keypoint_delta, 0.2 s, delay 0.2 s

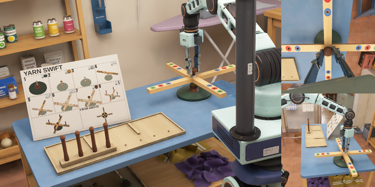R 179 725 1878, 0 100 0, 77 -1 64, 36. Camera 1677, -4 40 91, 100 9 0

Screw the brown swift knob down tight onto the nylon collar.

R497499499489500492512500508
